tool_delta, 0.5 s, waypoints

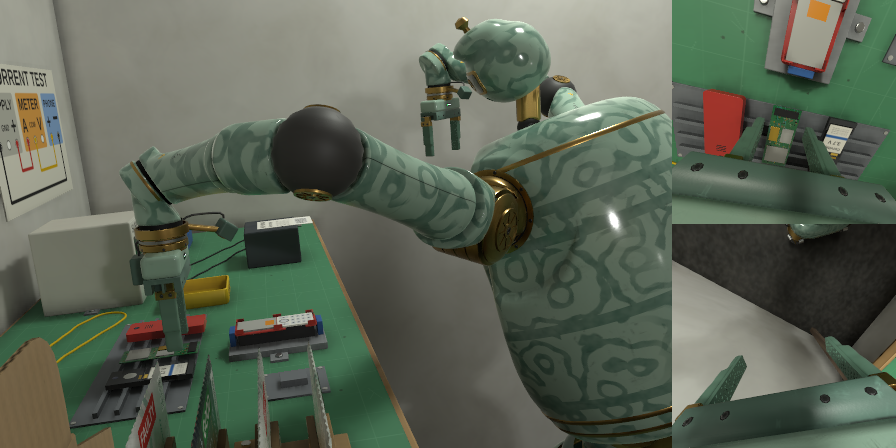R 252 171 1614, 0 100 0, -66 0 -75, 110. L -248 303 829, -1 100 -1, 12 -1 -99, 54. Base. Camera 338, -2 20 98, 100 10 0

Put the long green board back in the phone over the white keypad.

R500500500 L501499511501500499500 B500500500
